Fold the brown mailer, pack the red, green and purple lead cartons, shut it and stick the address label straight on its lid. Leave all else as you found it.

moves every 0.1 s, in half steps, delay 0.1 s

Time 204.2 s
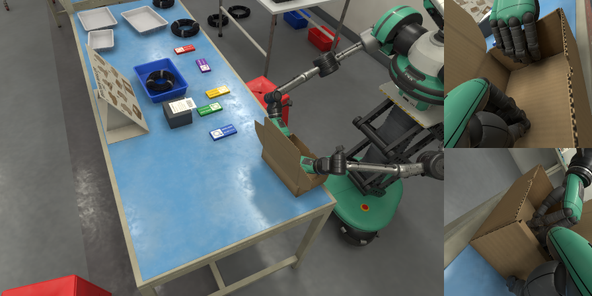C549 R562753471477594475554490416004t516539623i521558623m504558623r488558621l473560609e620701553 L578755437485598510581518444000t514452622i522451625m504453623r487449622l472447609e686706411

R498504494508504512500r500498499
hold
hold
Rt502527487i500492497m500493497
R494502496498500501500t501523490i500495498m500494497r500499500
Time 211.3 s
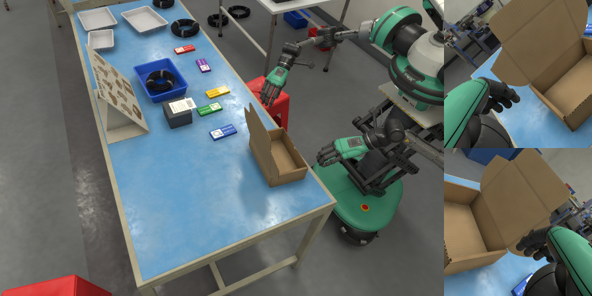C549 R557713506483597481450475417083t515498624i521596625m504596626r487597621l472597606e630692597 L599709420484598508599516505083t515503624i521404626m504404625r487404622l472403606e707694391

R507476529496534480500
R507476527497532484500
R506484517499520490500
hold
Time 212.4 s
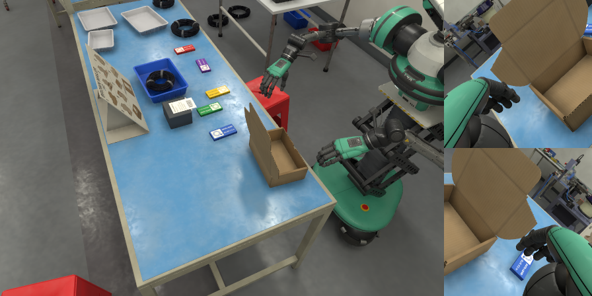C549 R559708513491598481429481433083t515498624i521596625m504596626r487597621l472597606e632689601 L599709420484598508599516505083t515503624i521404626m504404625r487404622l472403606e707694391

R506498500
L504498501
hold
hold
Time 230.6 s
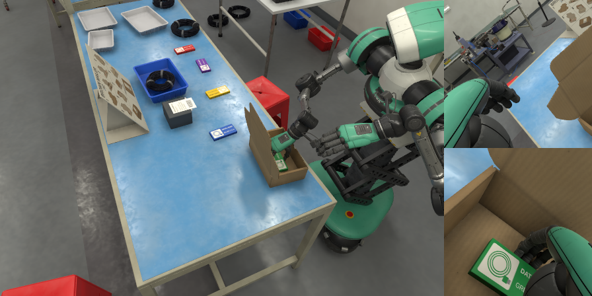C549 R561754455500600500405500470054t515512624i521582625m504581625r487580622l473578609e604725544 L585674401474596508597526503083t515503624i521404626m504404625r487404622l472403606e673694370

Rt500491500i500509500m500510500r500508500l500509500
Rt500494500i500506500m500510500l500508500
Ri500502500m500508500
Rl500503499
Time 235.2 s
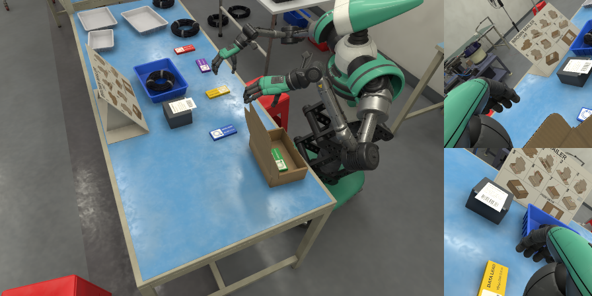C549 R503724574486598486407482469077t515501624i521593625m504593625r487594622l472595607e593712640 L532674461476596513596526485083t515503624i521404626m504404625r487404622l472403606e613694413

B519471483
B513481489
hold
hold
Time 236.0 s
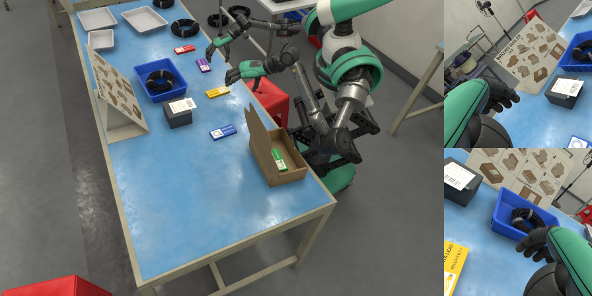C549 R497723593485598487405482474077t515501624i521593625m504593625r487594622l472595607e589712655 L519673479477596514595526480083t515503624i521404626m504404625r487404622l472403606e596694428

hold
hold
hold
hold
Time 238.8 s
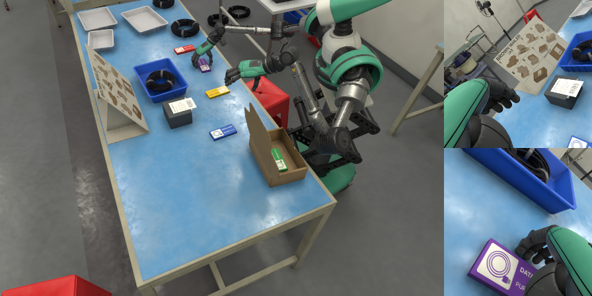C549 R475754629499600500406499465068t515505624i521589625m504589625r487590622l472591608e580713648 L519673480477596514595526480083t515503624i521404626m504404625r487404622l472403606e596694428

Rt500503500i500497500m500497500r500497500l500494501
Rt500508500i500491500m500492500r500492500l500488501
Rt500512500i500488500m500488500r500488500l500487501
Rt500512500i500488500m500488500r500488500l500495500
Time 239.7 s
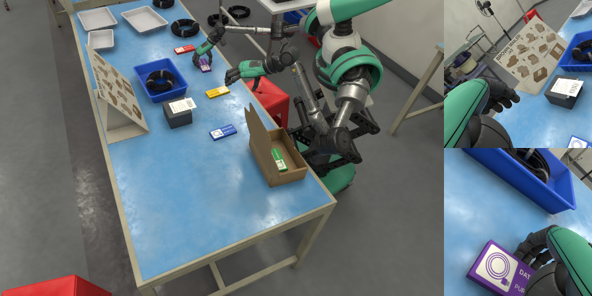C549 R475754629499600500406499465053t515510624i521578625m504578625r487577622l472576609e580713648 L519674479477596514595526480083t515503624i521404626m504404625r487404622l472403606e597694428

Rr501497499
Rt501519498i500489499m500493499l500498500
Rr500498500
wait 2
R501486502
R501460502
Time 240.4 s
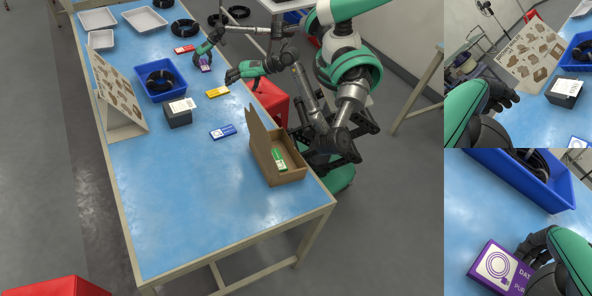C549 R475754629499600500406499465050t515513625i521577626m504577625r488577622l472574609e580713648 L519673479477596514595526480083t515503624i521404626m504404625r487404622l472403606e597694428

R498438501
R501438497
R502462499
hold
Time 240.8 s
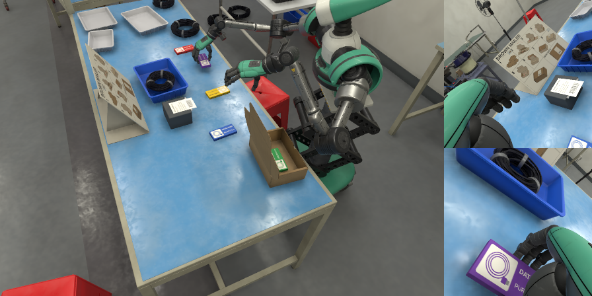C549 R475746629500600500406500465049t515513625i521577626m504577625r488577622l472574609e579710649 L518674480477596514595526480083t515503624i521404626m504404625r487404622l472403606e596694428

hold
R500500500
hold
Rt500518497i500490498l500499500 B498504502
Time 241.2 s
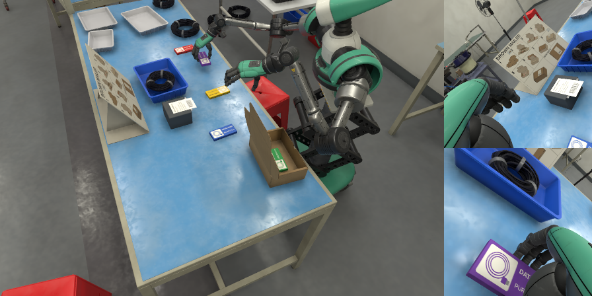C549 R475743629500600500406500465049t515513625i521577626m504577625r488577622l472574609e579709650 L518674480477596514595526480083t515503624i521404626m504404625r487404622l472403606e596694428

B494510506
B488518510
B484525514
B480532518
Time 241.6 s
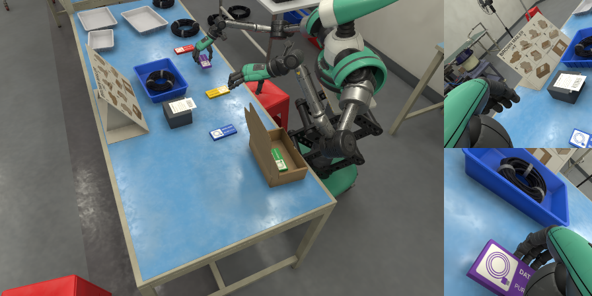C549 R476744623500600500407500463049t515513624i521577625m504577625r488577622l473573609e580709645 L521674475477596513595525482083t515503624i521404626m504404625r487404622l472403606e601694424

B476537522
B473542524
B471545526
B469547527
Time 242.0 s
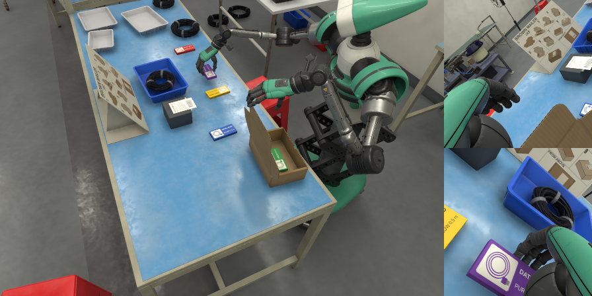C549 R484743594500600500410500457049t515513624i521577625m504577625r488577622l473573609e585709627 L539674449476596512596526488083t515503624i521404626m504404625r487404622l472403606e619694407

B469547527
B470547527
B471545526
B472542524
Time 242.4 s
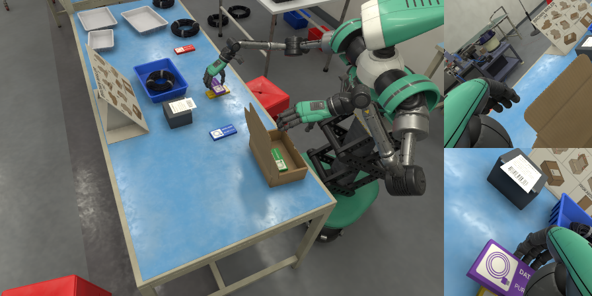C549 R495743563500600500413500450049t515513624i521577625m504577625r488577622l473573609e593709603 L562673423475596510597526496083t515503624i521404626m504404625r487404622l472403606e644694387

B475538522
Rt499519497 B479532519
B484526515
B489519510
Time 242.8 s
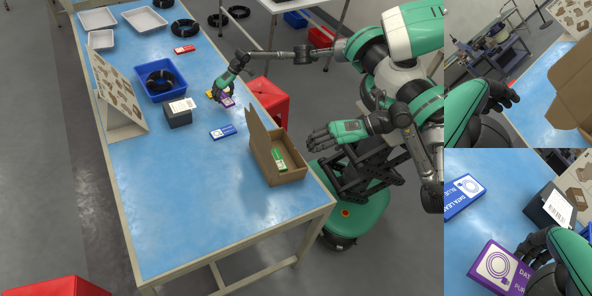C549 R506743540500600501417500445049t515513624i521577625m504577625r487577622l473573609e601709585 L581673403474596509597526502083t515503624i521404626m504404625r487404622l472403606e666694372

B493511506
hold
hold
hold
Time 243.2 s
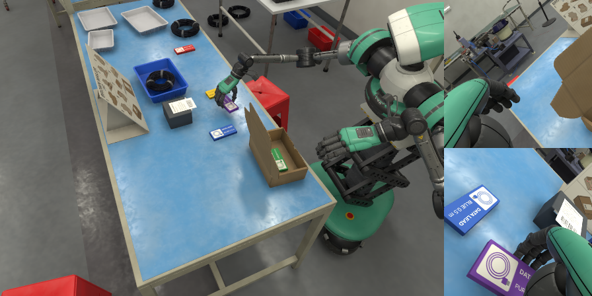C549 R508743534500600501417500444049t514513624i521577625m504577625r487577622l473573609e604709579 L585674399474596508597526503083t515503624i521404626m504404625r487404622l472403606e673694368

hold
hold
hold
hold
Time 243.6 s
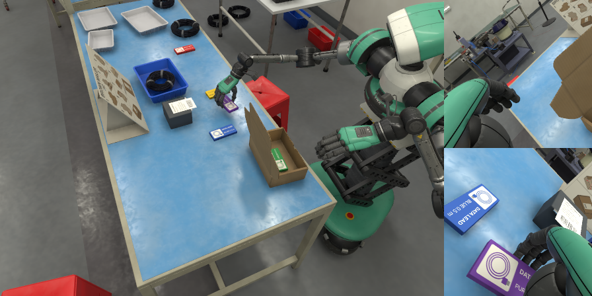C549 R508743534500600500417500444049t514513624i521577625m504577625r487577622l473573609e604709579 L585674399474596508597526503083t515503624i521404626m504404625r487404622l472403606e673694368

hold
hold
hold
R534484474500504500500
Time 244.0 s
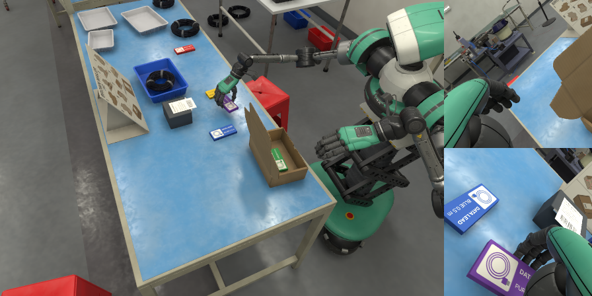C549 R508743534500600500417500444049t514513624i521577625m504577625r487577622l473573609e604709579 L585674399474596508597526503083t515503624i521404626m504404625r487404622l472403606e673694368

R565470447500506500500
R582464436500508500500t501518497
R582464436500508500500
R581466434499508498500
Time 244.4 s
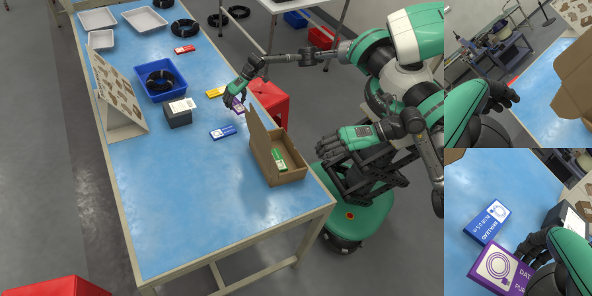C549 R520738524499600500415500448049t514513624i521577625m504577625r487577622l473573609e607711583 L585673399474596508597526503083t515503624i521404626m504404625r487404622l472403606e673694368

R579466432499508498500
R578468430499508498500
R577472427499508498500
R573476422499508498500
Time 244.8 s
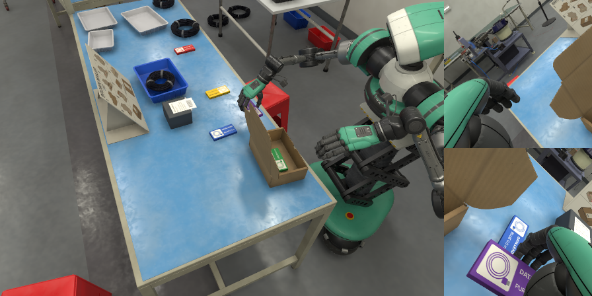C549 R537731510499600500412499453049t514513624i521577625m504577625r487577622l473573609e609712584 L585674399474596508597526503083t515503624i521404626m504404625r487404622l472403606e673694368

R570480416499508498500
R564486412502508499500
R558492407502508499500
R551498404500510500500
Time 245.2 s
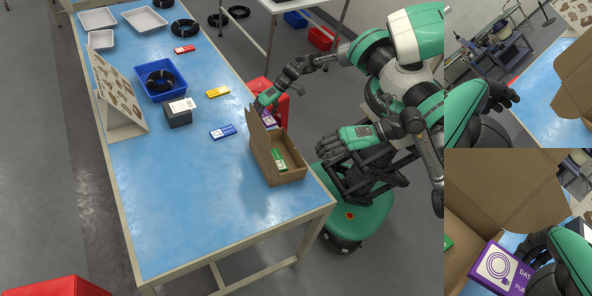C549 R551728492500600500409500459049t514513624i521577625m504577625r487577622l473573609e605716575 L585674399474596508597526503083t515503624i521404626m504404625r487404622l472403606e673694368

R546506401499510498500
R541510398499508498500
R536514398500508500500e484506411
R534516398500510500500e487502409
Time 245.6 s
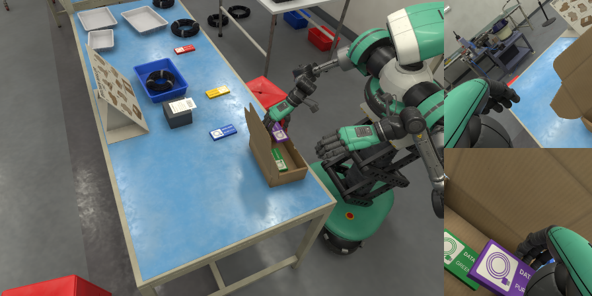C549 R559729474500600500407500464049t514513624i521577625m504577625r487577622l473573609e601719557 L585674399474596508597526503083t515503624i521404626m504404625r487404622l472403606e673694368

R532514405500510500500
R521508441t502519498m501493498
R508502479
R500500500
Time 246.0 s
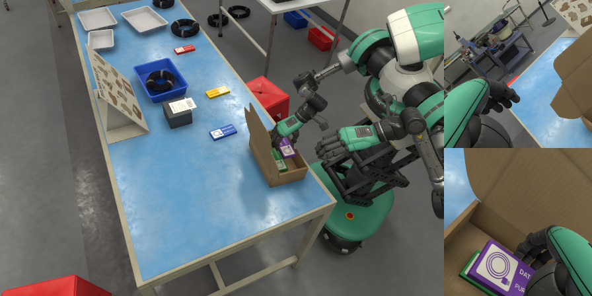C549 R565732456500600501405501470049t515513624i521577625m504577625r487577622l473573609e599720540 L585674399474596508597526503083t515503624i521404626m504404625r487404622l472403606e673694368

hold
R498502501
R488524495
R478550490
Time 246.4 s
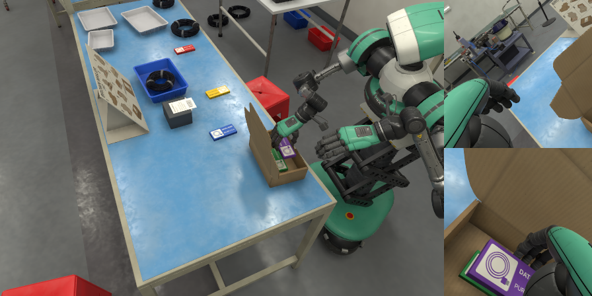C549 R564733456500600500405500470049t515512624i521577625m505577625r488577622l473573609e599720540 L585674399474596508597526503083t515503624i521404626m504404625r487404622l472403606e673694368

R481568494
R493570498
R500562500
R500544500t500514499i500493499m500495499
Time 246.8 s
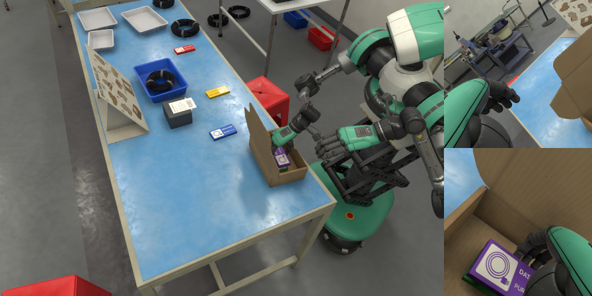C549 R561746455501600500405501470049t515512624i521577625m505577625r488577622l473573609e602723541 L585674399474596508597526503083t515503624i521404626m504404625r487404622l472403606e673694368

R501524502t500505500i500498500m500498500r500499500
Rt500499500i500501500m500501500r500501500l500501500
Rt500499500i500502500m500502500r500502500l500502500
Rt500499500i500502500m500502500r500503500l500503500
R500500500t500498500i500502500m500502500r500503500l500503500
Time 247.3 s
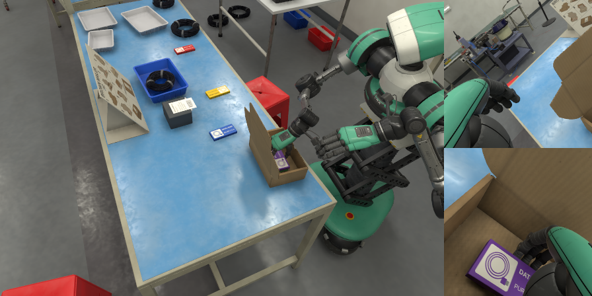C549 R561751455500600500405500470052t515510625i521578625m505578625r488577622l473573609e604725543 L585673399474596508597526503083t515503624i521404626m504404625r487404622l472403606e673694368

Rt500495500i500506500m500506500r500507500l500507500
Rt500493500i500509500m500509500r500510500l500513500
Rt500496500r500508500
hold
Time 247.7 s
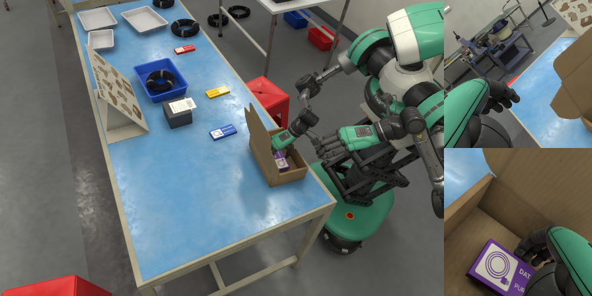C549 R561751455501600500405501470066t515505625i521586626m504586625r487587622l472586610e604725543 L585674399474596508597526503083t515503624i521404626m504404625r487404622l472403606e673694368

Rl500502500
Rt500501500l500502499
hold
hold
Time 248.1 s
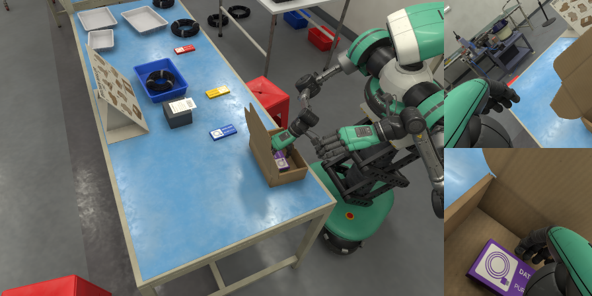C549 R561751455500600500405500470069t515504625i521588625m504588625r487589622l473589609e604725543 L585674399474596508597526503083t515503624i521404626m504404625r487404622l472403606e673694368

hold
hold
R504462501l499504499e489486497
R509426503e480476492
R512406505e477472487
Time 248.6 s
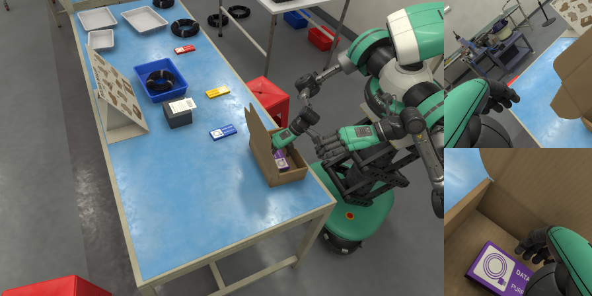C549 R562746455500600500405500470068t515505625i521588625m504588625r487589622l473589609e603724542 L585674399474596508597526503083t515503624i521404626m504404625r487404622l472403606e673694368

R508412510e480474490
R486428540497496503500e484480528
R461448576494492506500t500497500i500503500m500504500r500503500l500503499
R448460599492490507500t500495500i500505500m500505500r500505500l500504498
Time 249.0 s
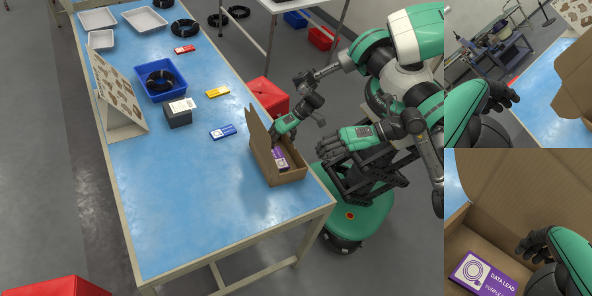C549 R562731458499600499405499469068t515505625i521588625m504588625r487589622l472591609e599719543 L585674399474596508597526503083t515503624i521404626m504404625r487404622l472403606e673694368

R447460603492488507500r500504500
R449462601492488507500
R448464599492488507500
R447472601492490507500
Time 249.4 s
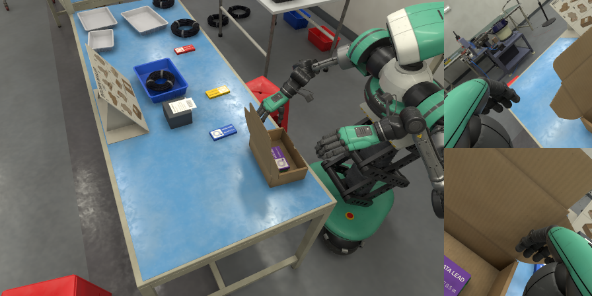C549 R550722481494599492409491461078t515500625i521593626m504593625r487594622l473592608e601717563 L585674399474596508597526503083t515503624i521404626m504404625r487404622l472403606e673694368

R445484604492490507500
R447510601492490507500
R453532589494490506500
R472530555495494504500e532490546
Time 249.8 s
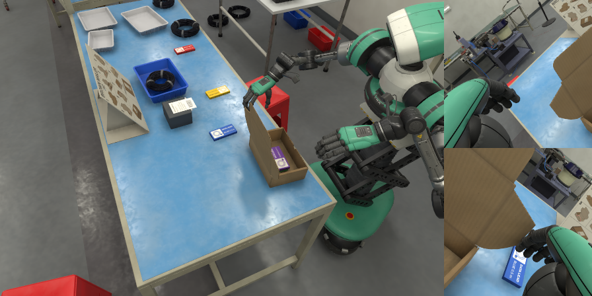C549 R539721501490598486413484454078t515500625i521593625m504593625r487594622l473592608e608714580 L585674399474596508597526503083t515503624i521404626m504404625r487404622l472403606e673694368

R490512520
hold
hold
R500500500
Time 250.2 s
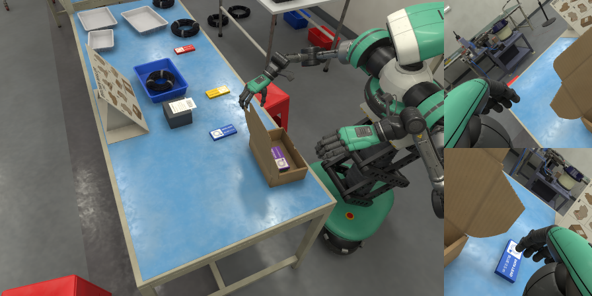C549 R536723506489598484414482453078t515500625i521593625m504593625r487594622l473592608e612713587 L585674399474596508597526503083t515503624i521404626m504404625r487404622l472403606e673694368

B503498499
B507493497
B513488495
B518483494
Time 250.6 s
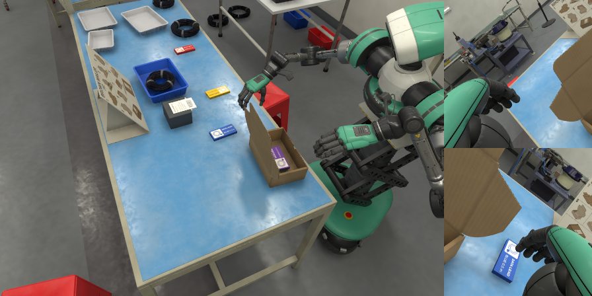C549 R535723508489598484413482453078t515500625i521593625m504593625r487594622l473592608e611713587 L583673400474596509597526503083t515503624i521404626m504404625r487404622l472403606e671694368

B523478492
B527474490
B531470488
B535467487
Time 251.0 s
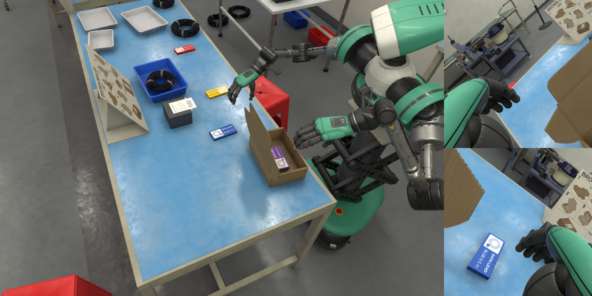C549 R522723518488598484412482456078t515500625i521593625m504593625r487594622l473592608e602713595 L568673410474596509597526500083t515503624i521404626m504404625r487404622l472403606e657695375

B538464486
B539463485
B540462485
B541461485
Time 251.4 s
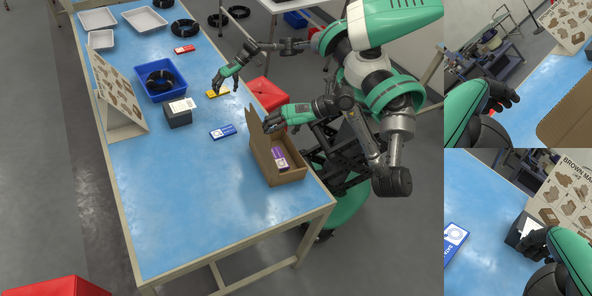C549 R504724535488598485410483459078t515500625i521593625m504593625r487594622l473592608e588713608 L544674425475596510597526496083t515503624i521404626m504404625r487404622l472403606e633694386

B541461485
B539462486
B537464486
B535467487
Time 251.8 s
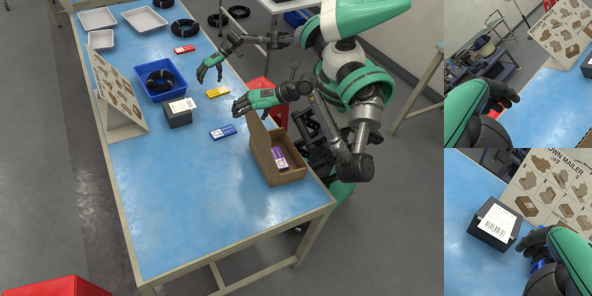C549 R485724554487598485409483463078t515500625i521593625m504593625r487594622l473592608e572713623 L521674442475596511596526492083t515503624i521404626m504404625r487404622l472403606e608694399

B532470488
B528474490
B523478491
B518483493
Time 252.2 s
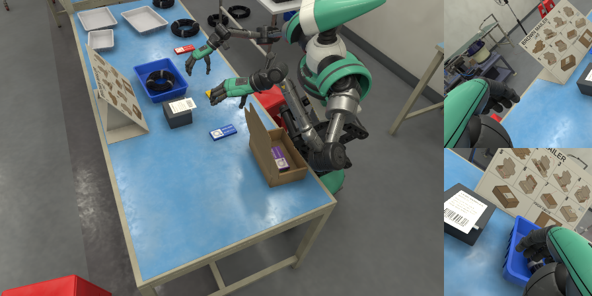C549 R473724567487598486408483466078t515500625i521593625m504593625r487594622l473592608e560713636 L506674454476596512596526489083t515503624i521404626m504404625r487404622l472403606e588694410

B513487495
B508493497
hold
hold
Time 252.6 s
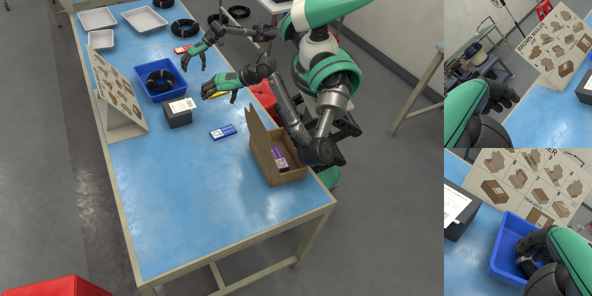C549 R467724574487598486407483467078t515500625i521593625m504593625r487594622l473592608e555713641 L498674461476596512596526488083t515503624i521404626m504404625r487404622l472403606e580694416

hold
hold
hold
hold
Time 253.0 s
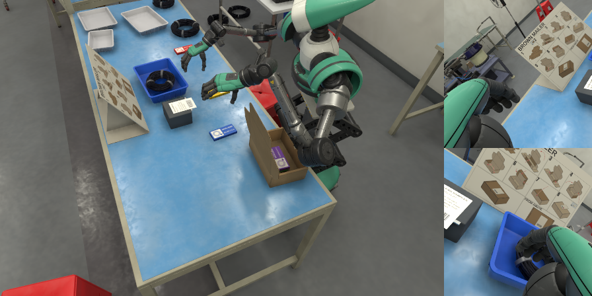C549 R467723574487598486407483467078t515500625i521593625m504593625r487594622l473592608e555713641 L498674461476596512596526488083t515503624i521404626m504404625r487404622l472403606e580694416

hold
R492500534499514498500
R484504568501530496500
R480506586500538494500
